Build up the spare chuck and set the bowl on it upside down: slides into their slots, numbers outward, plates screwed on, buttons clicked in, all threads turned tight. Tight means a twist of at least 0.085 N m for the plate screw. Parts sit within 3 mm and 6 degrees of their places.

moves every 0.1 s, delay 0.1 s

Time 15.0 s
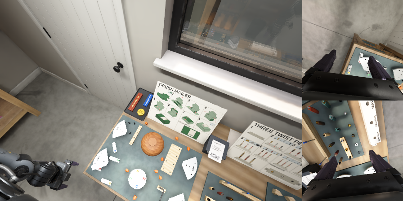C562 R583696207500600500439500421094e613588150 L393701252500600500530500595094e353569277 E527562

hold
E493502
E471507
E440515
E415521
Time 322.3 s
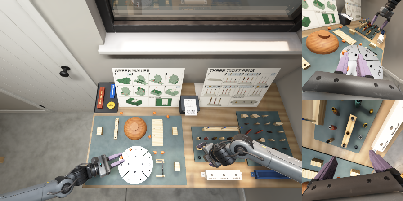C569 R571710248500600500551500414094e632605220 L460710245583541537550470419027e364615208 E500569

L532505504458480498500
L532506504459478498500
L532506504460476499500
L532506504461473500500
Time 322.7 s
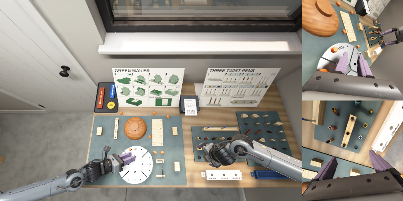C569 R571710248500600500551500414094e632605220 L474712247575559529566431470030e369621209 E500569

L532505504462471501500
L532505503463470502500
L531505504465469503500
L531505504467467504500
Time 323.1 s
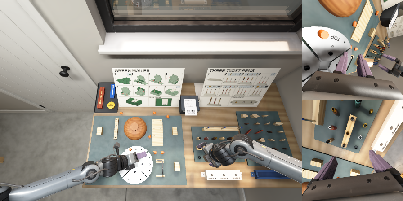C569 R571709249500600500551500414094e632605220 L489714249562575521565435540030e380632211 E500569

L531505504468465505500
L531505503469464506500
L530505503471464507500
L527504503476465508500
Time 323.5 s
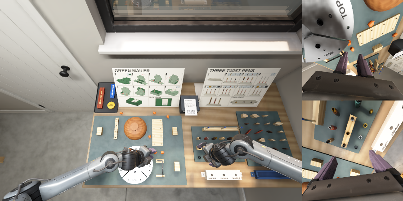C569 R571710249500600500551500414094e632605220 L502716250547587511532471590030e400644212 E500569

L524505503480469508500
L517515501486478506500
L510524501492486504500
L504525500496493502500
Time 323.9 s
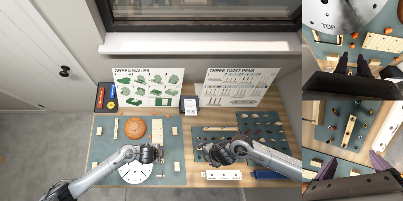C569 R571709249500600500551500414094e632604220 L512721251535594504494498600030e418650209 E500569

L502519500
L500510500
L499503501
hold
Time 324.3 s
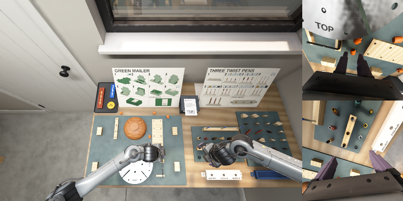C569 R571710249500600500551500414094e632604220 L512728251534594503490500600030e419650210 E500569

hold
L499502500500496500500
L499504499500493500500
L498506498500491500500
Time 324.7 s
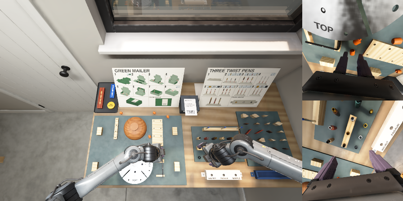C569 R571710248500600500551500414094e632604220 L512729251534594505485500599030e419650209 E500569

L498508499500490500500
L498512500500492500500
L500514500500496500500
L500512500
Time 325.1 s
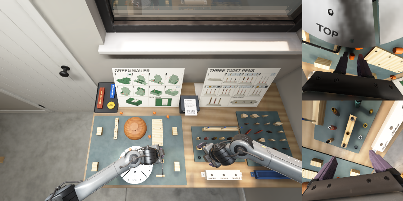C569 R571710248500600500551500414094e632604220 L511734251533594509474500597030e419650208 E500569

L500507500500500500470
L500503500
hold
hold
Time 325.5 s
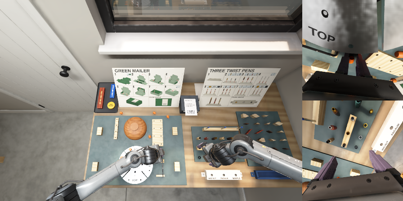C569 R571710249500600500551500414094e632605220 L511735251533594509474500597016e419650208 E500569

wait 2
L500500499
L500494499
L500484499
L498471499502502499500
